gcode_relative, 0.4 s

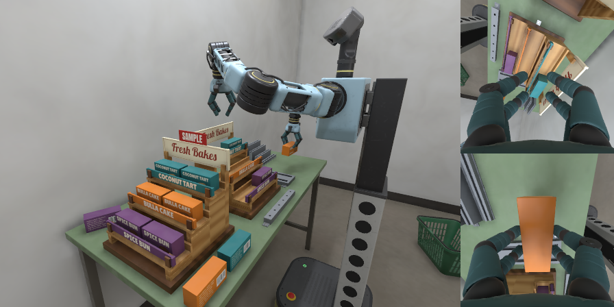R 338 -289 149, 5 -1 -100, -99 9 -5, 42, tips 18 -29 130, 19 29 131, -19 29 131, -19 -29 131. L 444 279 408, 9 -22 -97, 93 38 0, 28, tips 19 22 131, 19 -22 131, -19 -22 131, -19 22 131. Base. Camera -95 1050 532, 52 -80 -31, -84 -55 0

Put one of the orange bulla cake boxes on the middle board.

T1 G91 G1 X25.4 Y94.4 Z34.7 A-0.1 B-4.1 C1.2 S27.3
T2 G91 G1 X0.0 Y0.0 Z0.0 A0.0 B0.0 C0.0 S27.1
